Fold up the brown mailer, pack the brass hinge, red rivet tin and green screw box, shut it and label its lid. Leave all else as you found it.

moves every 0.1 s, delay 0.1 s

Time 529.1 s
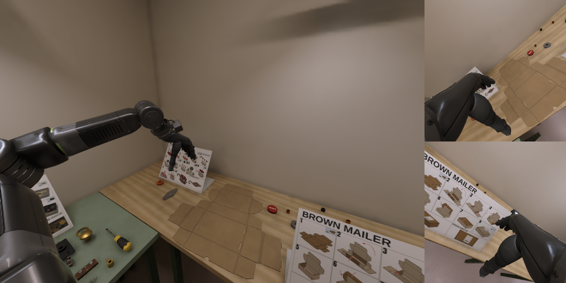C519 R628585271500600500558500582096t515488623i521606624m504606625r487607622l472604602e627570183 L473562377500600500442500418096t515512623i521394624m504394625r487393622l472396602e396533314 E536519

B508566481
B508564481
B508560482
B507557483
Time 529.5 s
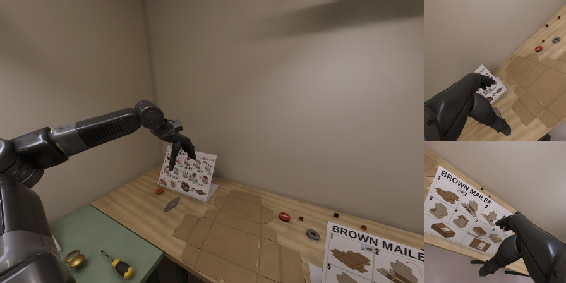C519 R628585271500600500558500582096t515488623i521606624m504606625r487607622l472604602e630570181 L473562377500600500442500418096t515512623i521394624m504394625r487393622l472396602e398533311 E536519

B506554485
B506549486
B506544488
B505538489
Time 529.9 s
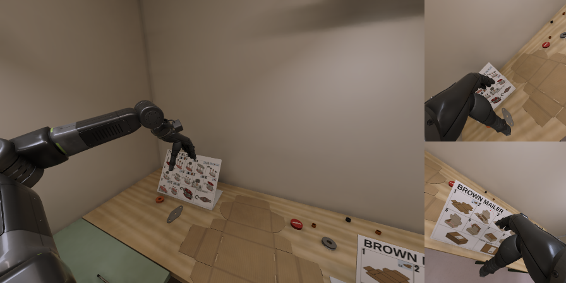C519 R628585271500600500558500582096t515488623i521606624m504606625r487607622l472604602e630570181 L473562377500600500442500418096t515512623i521394624m504394625r487393622l472396602e398533311 E536519

B503533491
B503525492
B502519494
B501512497
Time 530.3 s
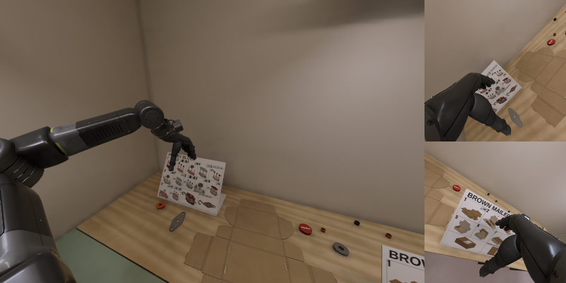C519 R629585271500600499558500582096t515488623i521606624m504606625r487607622l472604602e631570180 L473562376500600500442500418096t515512623i521394624m504394625r487393622l472396602e399533310 E536519

hold
hold
hold
hold
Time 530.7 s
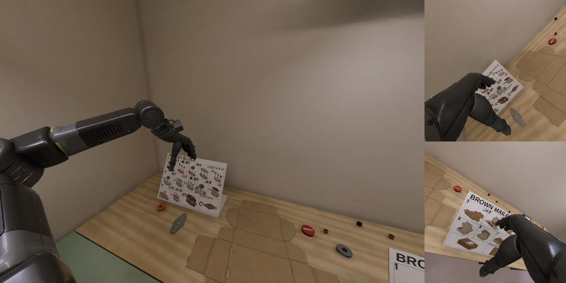C519 R629586271500600500558500582096t515488623i521606624m504606625r487607622l472604602e630570181 L473562376500600500442500418096t515512623i521394624m504394625r487393622l472396602e398533311 E536519

hold
hold
E496508
E483532
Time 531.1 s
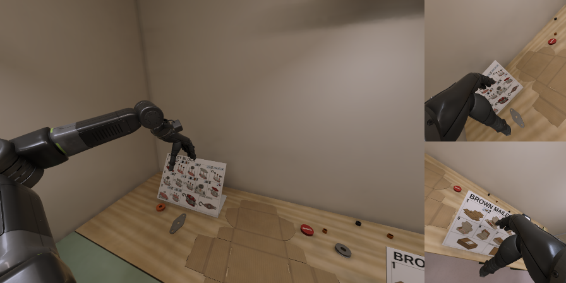C519 R628586271500600500558500582096t515488623i521606624m504606625r487607622l472604602e630570181 L473562377500600500442500418096t515512623i521394624m504394625r487393622l472396602e398533311 E536519

E465565
E447598
E437618
E436619
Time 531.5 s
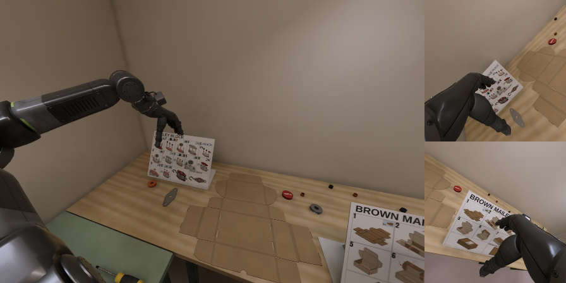C531 R623581286500600500548500588096t515488623i521606624m504606625r487607622l472604602e634566197 L456558374500600500452500412096t515512623i521394624m504394625r487393622l472396602e389529300 E529531

E445602
E463568
hold
hold
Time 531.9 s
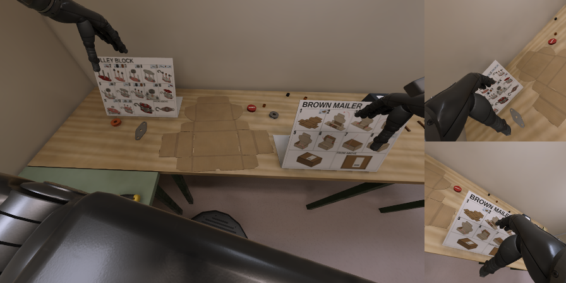C557 R606574318500600500526500597096t515488623i521606624m504606625r487607622l472604602e639558234 L424550364500600500474500403096t515512623i521394624m504394625r487393622l472396602e376521277 E515557

hold
hold
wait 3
Li499500500m500504500
Li498500500m500524497r500516501l500505502
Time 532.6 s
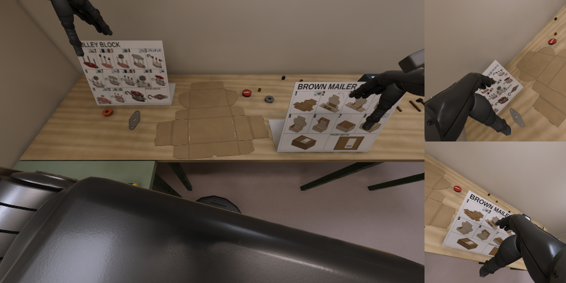C560 R604573322500600500523500597096t515488623i521606624m504606625r487607622l472604602e639557239 L420549362500600500477500403096t515512623i521394624m504394625r487393622l472396602e375520274 E514559

Li496500500m501550480r500543492l502529507
Li495500500m502555456r502562465l506558491
Lm502534457r503548448l507558463
Lm501512473l505533455
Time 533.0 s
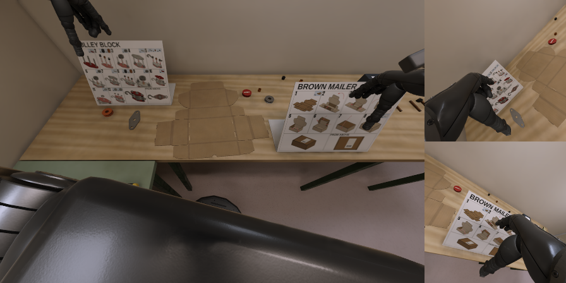C560 R604573322500600500523500597096t515488623i521606624m504606625r487607622l472604602e639557239 L420549362500600500477500403078t515512623i517394624m505444605r488438612l474428608e375520274 E514559

Lm500503492l501507467
Lm500501495r500500495l500500489
Lr500499495l500500495
Ri499500500m500496500
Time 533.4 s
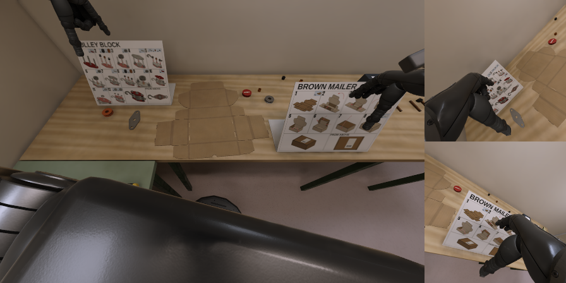C560 R604573322500600500523500597096t515488623i521606624m504606625r487607622l472604602e639557239 L420549362500600500477500403071t515512623i515396624m506456577r490461570l479461562e375520274 E514559

Ri497500500m500476497r500484501l500495502 Lr500500498
Ri496500500m501449480r500456492l502471507 Lr500500499
Ri495500500m502445456r502438465l506442491
Rm502466457r503452448l507442463
